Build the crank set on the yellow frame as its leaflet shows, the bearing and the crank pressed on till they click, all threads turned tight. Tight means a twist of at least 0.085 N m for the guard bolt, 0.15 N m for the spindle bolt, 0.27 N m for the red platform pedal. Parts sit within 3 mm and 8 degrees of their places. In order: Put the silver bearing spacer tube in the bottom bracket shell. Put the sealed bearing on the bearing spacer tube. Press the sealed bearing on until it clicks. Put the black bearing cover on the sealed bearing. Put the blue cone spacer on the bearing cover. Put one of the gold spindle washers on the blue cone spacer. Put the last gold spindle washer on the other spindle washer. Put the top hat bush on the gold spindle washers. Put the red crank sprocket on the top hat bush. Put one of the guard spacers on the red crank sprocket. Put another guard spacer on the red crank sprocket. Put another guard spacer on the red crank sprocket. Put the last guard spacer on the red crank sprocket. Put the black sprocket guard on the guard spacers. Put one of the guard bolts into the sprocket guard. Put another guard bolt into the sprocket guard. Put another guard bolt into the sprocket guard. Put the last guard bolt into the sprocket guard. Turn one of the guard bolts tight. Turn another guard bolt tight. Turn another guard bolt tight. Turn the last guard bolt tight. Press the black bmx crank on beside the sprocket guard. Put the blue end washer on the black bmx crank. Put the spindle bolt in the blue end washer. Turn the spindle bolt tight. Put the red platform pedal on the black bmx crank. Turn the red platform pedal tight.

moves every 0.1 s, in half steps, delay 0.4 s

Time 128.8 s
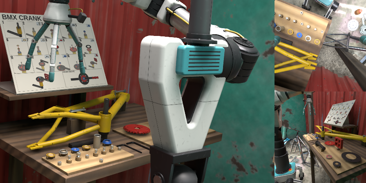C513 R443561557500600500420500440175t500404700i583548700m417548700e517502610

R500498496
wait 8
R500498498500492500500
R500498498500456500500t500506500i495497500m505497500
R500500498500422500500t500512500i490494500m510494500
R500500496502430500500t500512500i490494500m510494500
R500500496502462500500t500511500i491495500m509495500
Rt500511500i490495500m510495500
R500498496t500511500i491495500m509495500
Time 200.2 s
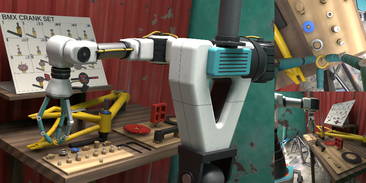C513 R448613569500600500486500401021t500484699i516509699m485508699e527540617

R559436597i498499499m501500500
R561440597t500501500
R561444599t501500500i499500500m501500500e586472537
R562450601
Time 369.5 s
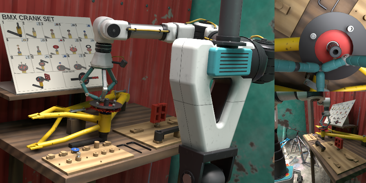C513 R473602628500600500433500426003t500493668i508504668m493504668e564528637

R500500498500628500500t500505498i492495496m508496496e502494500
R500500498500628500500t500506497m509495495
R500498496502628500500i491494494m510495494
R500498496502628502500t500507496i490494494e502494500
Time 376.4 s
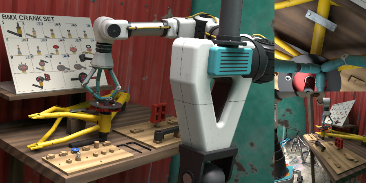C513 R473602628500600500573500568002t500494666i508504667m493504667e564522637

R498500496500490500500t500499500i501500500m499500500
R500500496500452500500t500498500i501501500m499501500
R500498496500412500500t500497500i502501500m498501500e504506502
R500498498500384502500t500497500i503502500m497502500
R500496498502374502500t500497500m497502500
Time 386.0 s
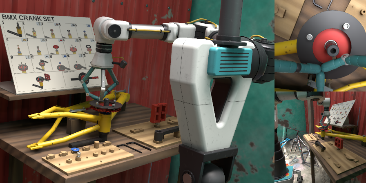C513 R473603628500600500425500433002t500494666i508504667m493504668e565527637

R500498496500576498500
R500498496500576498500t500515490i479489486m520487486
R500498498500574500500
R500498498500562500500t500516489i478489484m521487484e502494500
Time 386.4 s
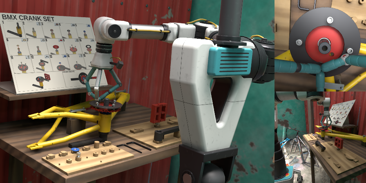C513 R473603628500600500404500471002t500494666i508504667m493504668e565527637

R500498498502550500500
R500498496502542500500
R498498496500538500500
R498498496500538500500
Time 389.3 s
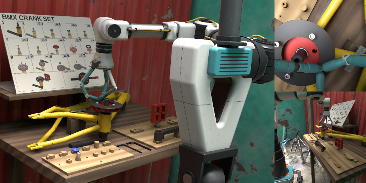C513 R473603628500600500429500570008t500491666i510506667m491505668e565526637

R500486498
R500476496
R500468496
R500470496500486500500
R500480494500458500500
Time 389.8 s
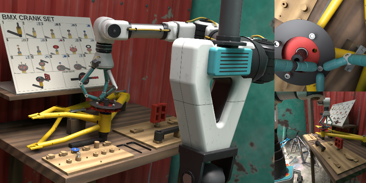C513 R474602629500600500429500570012t500487667i511506667m489507668e565526637

R499490490500428500500e500500500
R499496484502402500500e500502500
R499496480502386500500e498506500
R499496476500380500500e496510500
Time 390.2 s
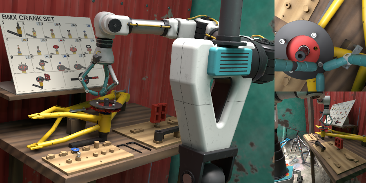C513 R474598628500600500425500566013t500487667i511506667m489507668e565524637

R499496474500378500500e496510500
R498496472500378500500e498508500
R498494472500378500500e498508500
R500496472500378500500e498508500
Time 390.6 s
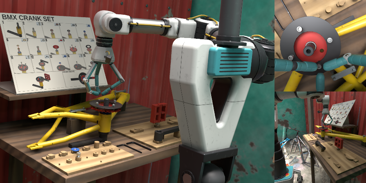C513 R473597626500600500400500502013t500487667i511506667m489506668e565525637

R501498474500378498500e492508498
R501498474500378500500e492506498
R498498472500378500500
R498498472500378500500
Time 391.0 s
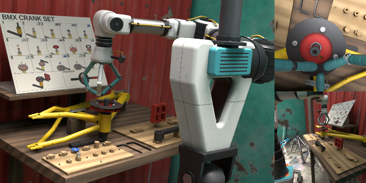C513 R473596621500600500427500432013t500487667i511506667m489506668e564526637

R499500474500378500500
R499500478500378500500e498508500
R499500484500386500500
R499498488500400500500
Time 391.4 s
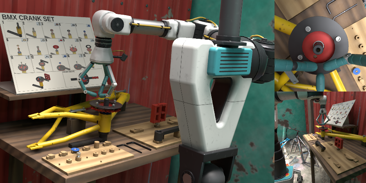C513 R473596617500600500495500400013t500487667i511506667m489506668e563527637

R500502492500428500500
R500506494500460500500
R500508496
hold
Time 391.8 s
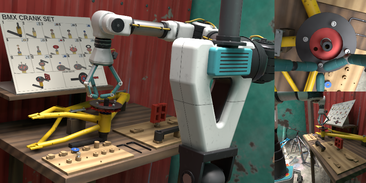C513 R473597614500600500562500421013t500487667i511506667m489506668e562528637

hold
hold
R500504498
R500508500
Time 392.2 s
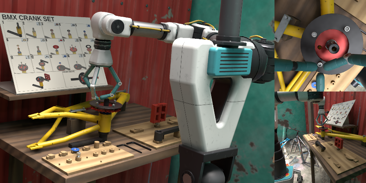C513 R473598613500600500575500433013t500487667i511506667m489506668e562530637

R500514500
R498514500
R498512498
R498508498502500502500
hold
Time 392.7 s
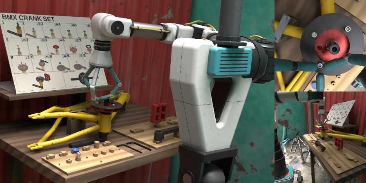C513 R473599614500600500574500433013t500487667i511506667m489506668e562531637

hold
hold
Rt500502500i498499500m503498500
Rt500504500i496498500m504497500
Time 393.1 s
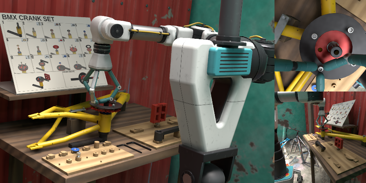C513 R473602614500600500574500433013t500487667i511506667m489506668e562532637

R500498496500502500500t500505500i496498500m504497500
R500498498500504500500t500504500i496498500m500500499
R500498500500512498500t500501501i500501500
R498500504500522498500t500501499i497498498m504498498
R493500510500542500500t500503498i495497497m507496497e500496500
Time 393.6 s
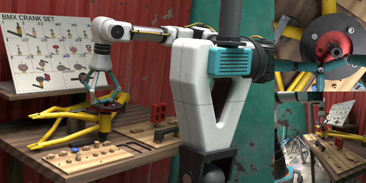C513 R473602614500600500574501433006t500491667i509505667m491504668e562532637

R489500517500560500500t500502498i496497497m506497497e496496498
R489498523500574500500t500503498i495498497m507497497e496494498
R491498527500582500500i494497497m508496496
R494498528500584500500t500504498i493497496m509496496
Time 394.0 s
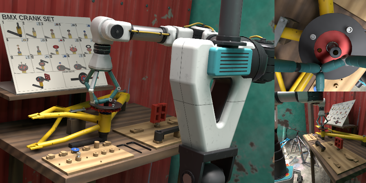C513 R473602614500600500568500426004t500493667i507504667m491504667e561532637

R498498528500584500500t500505497i493496495m509495495
R502498528502584500500i492496495m510495495
R506498528502584500500
R509498526502584500500e516498505
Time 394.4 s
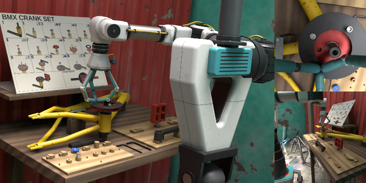C513 R471602619500600500527500404003t500493666i507504667m491504667e561531636

R513498523500584500500e518494505
R517498521500584500500e518492505
R521498521500584500500
R523500517500584500500
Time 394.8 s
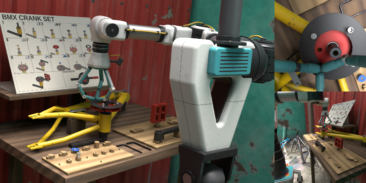C513 R471602624500600500475500403003t500493666i507504667m491504667e563531637

R525500513500584500500
R527498509500582500500
R526498507500576500500
R520498503500560500500e522498505
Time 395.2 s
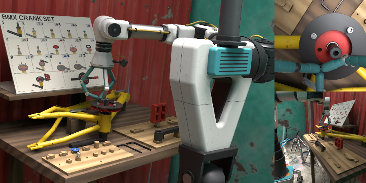C513 R474602628500600500434500425003t500493666i507504667m491504667e565530638

R514498501500544500500e516494503
R508498498500524500500
hold
hold
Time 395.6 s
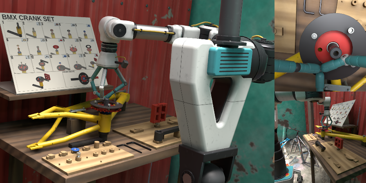C513 R479602631500600500406500467003t500493666i507504667m491504667e570530639

hold
Rt500506496i490495494m511494494
R500498496500510500500t500508495i489494492m513493492
R500498498500546500500i488494492
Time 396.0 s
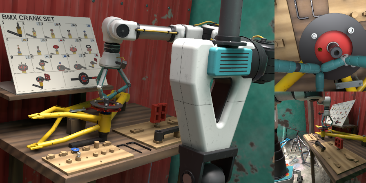C513 R481602631500600500401500486003t500493666i507504667m491504667e572529639

R498498498502584500500
R500500498502610500500
R500500496500620500500e500498500
R500500496500624500500
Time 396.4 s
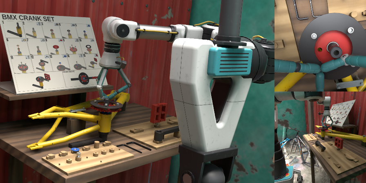C513 R481602631500600500400500496003t500493666i508504667m492505667e572529639

R500498496500624500500
R498498496500624500500i486497493m510490493e502496500
R498498496500622500500
R500500496500622500500
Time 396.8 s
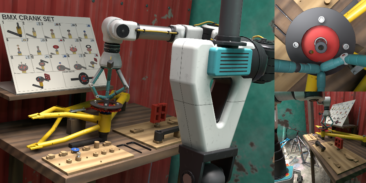C513 R481602631500600500422500563002t500494666i508502667m494506667e572529639

R500500496502622500500e502494500
R500500496502624500500
R500498496502624500500
R500500496500624500500e502496500
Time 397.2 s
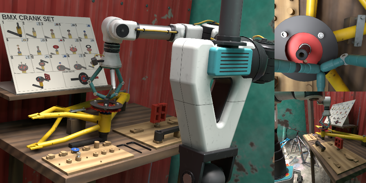C513 R480602631500600500478500598002t500494666i508503667m493505667e572528639

R500500498500616500500
R498500498500580500500
R498498496
Rt500507496i487496492m510490492
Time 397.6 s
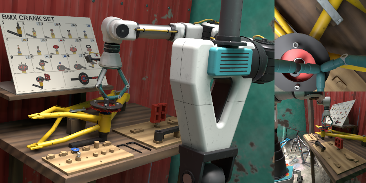C513 R481602631500600500561500579002t500494666i507503667m493505667e572527639

R500498496
hold
hold
Rt500504498i492498496m506494496
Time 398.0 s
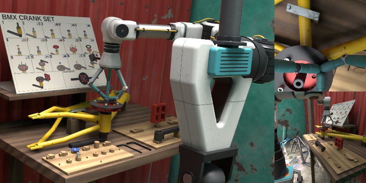C513 R480602631500600500584500554002t500494666i507503667m493505667e572526639

R500500498500490500500t500501500i499500500m501499500
R500500498500450500500t500499500i501500500m499500500
R500500498500404500500t500498500i502501500m498501500e500502500
R500498498502372500500t500497500i502501500
R500496496502360500500t500497500i502501500m498502500
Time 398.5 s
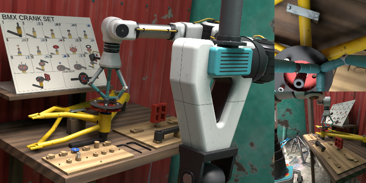C513 R480602631500600500584500554002t500494666i507503667m493505667e572526639

R500498496500358500500t500497500
R500498498500358500500t500498501i501501500e504508502
R500498500500360500500m499500500
R500498498500360500500t500499501
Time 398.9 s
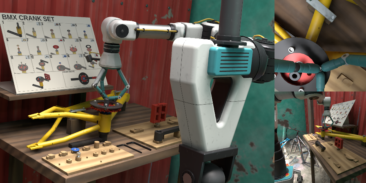C513 R480602631500600500540500592007t500491666i509504667m491506667e572527639

R500498498500358500500t500499501e498504500
R500498498500358498500i500501500
R500496498500358500500
R500498496500366500500
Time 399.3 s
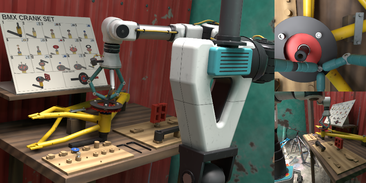C513 R480602631500600501454499589010t500489666i510505667m490507667e572529639

R500498498500408500500
hold
hold
R498498496502498500500
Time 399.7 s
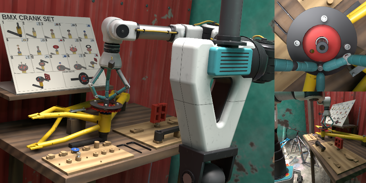C513 R480602631500600500402500520011t500488667i510506667m490507667e572530639

hold
hold
R500498498500500500500
hold
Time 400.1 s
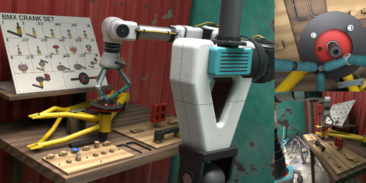C513 R480602631500600500400500491011t500488667i510506667m490507667e572530639

Rt500505500i496497500m504497500
R500498496500502500500
Rt500505500i500499500m504497500
R500498498500504500500t500499500i502501500m500500501
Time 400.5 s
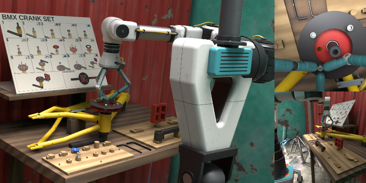C513 R480602631500600501400500491011t500488667i510506667m490507667e572530639

R500498498500530500500t500503498i495498497m504497497e500494500
R502500498500576500500t500504497i493496496m506496496
R502498496500614500500i494497497m504497497
R502498496500634500500i494497497m505497497e500496500
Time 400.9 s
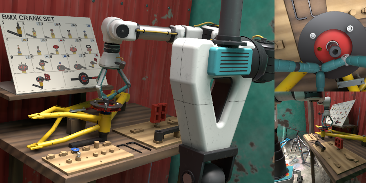C513 R480602631500600500400500492004t500493667i509505667m493505668e572530639

R500498496500638500500t500504498i493497497m506496496
R500498496500640500500i492497496m506495496
R500498496500640500500t500505498i492497496m506494496e502496500
R500500496500642500500t500505497i491497495m507494495
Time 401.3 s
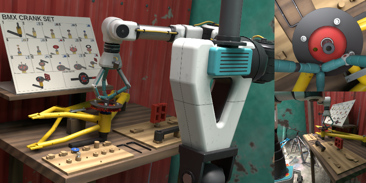C513 R481602632500600500408500539003t500493666i508504667m493505667e572529639

R500500496500640500500t500506497i490496495m508493494e502492500
R500500496500640500500
R500498496500640500500t500507496i489495494m509492493
R498498496502642500500e502496500
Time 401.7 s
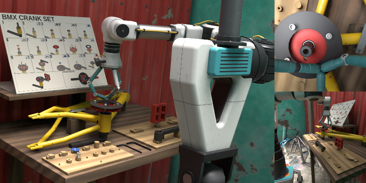C513 R481602631500600500461500592002t500494666i508504667m494505667e572528639

R498498496502614500500t500508496i487495493m510491493
R498498496500568500500
hold
hold
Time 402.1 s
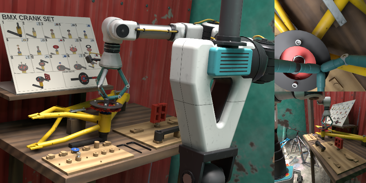C513 R481602631500600499546500589002t500494666i508504667m494505667e572527639

hold
hold
R500500498502498500500t500504498i493498497m505495497
R500500498502490500500t500500499i499500500m501500500
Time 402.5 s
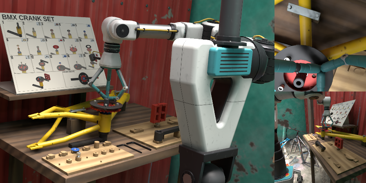C513 R480602631500600499584500554002t500494666i508504667m494505667e572526639

R500498498500448500500t500499500i501500500m499500500
R500498498500402500500t500498500i502501500m498501500e498504500
R500498498500372500500t500497500i502501500
R500496498502362500500t500497500i502501500m497502500
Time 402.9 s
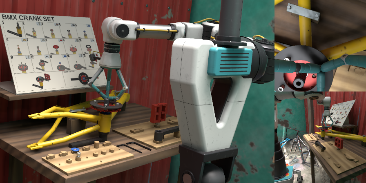C513 R480602631500600500583500555002t500493666i508504667m494505667e572527639

R500498498500360500500t500497501e498504500
R500498498500358500500i501501500
R500498498500358500500m499500500
R500498496500358500500t500499501
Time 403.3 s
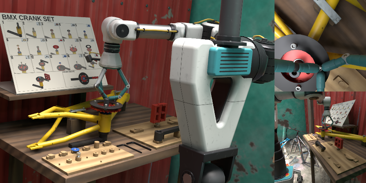C513 R481602631500600500529500596008t500490666i510505667m491506667e572527639

R500500498500360500500i500501500e498506500
R500500498500360498500
R498498498500360500500
R500498496500366500500
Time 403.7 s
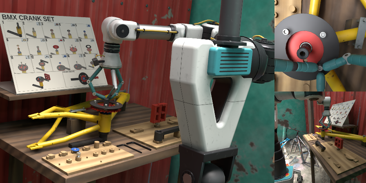C513 R480602631500600500444500583011t500488667i511506667m490507667e572529639

R500498498500408500500
R500498498500454500500
hold
hold
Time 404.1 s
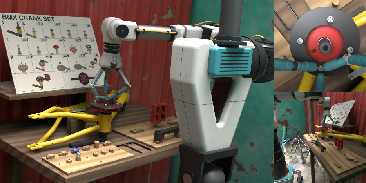C513 R480602631500600500401500510012t500488667i511506667m490507667e572530639

hold
R500498496
R500496494502500500500
hold
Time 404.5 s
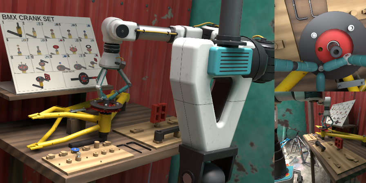C513 R480602632500600500400500490012t500488667i511506667m490507667e572530639

hold
R500498496
hold
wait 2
R500498498500502500500t500502500i498499500m502498500e500494500
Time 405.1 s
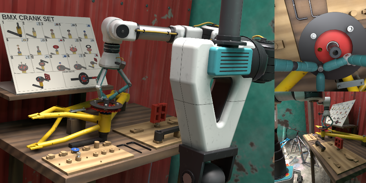C513 R480602631500600501400500490012t500488667i511506667m490507667e572530639

Rt500505500i496497500m504497500
R500496498500504500500
R500496496500512500500t500505500i501500500m501500500
R500498498500552500500t500501499i497499498m503498498
R500500498500596500500t500502498i495498497m505497497
R500500498500628500500t500503498i493496497m506496497e500496500
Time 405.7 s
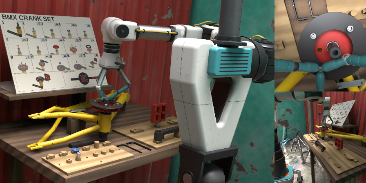C513 R480602631500600500400500491006t500491667i509505668m492505668e572529639

R500498498500638500500t500504498m506496497
R500498498500640500500i493497497m507495496
R500498496500640500500t500505497i492497495
R500498496502640500500i491497495m508494495e502494500
